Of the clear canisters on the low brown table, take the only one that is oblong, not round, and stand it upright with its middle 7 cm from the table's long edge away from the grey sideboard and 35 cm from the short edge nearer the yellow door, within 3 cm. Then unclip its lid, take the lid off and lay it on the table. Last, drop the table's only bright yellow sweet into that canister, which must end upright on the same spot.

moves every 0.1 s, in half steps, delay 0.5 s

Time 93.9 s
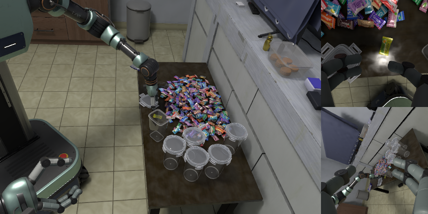C544 R458646332580512559521586454066t500458641i512541643m488541643e353659347 L514730492517598500498500400040t500530630i512473630m488472630e438641526

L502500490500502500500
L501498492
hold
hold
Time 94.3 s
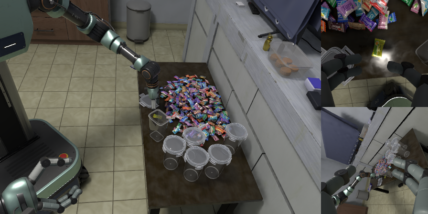C544 R458646332580512559521586454066t500458641i512541643m488541643e353659347 L515731487517599499496500400042t500530629i512471630m488471630e439645522

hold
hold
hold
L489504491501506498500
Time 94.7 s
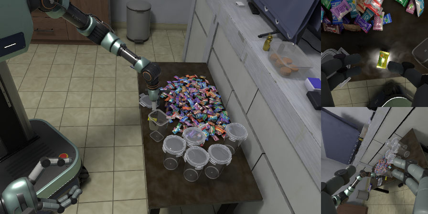C544 R458646332580512559521586454066t500458641i512541643m488541643e353659347 L516731485517599499495500400043t500530629i512471630m488471631e439647520

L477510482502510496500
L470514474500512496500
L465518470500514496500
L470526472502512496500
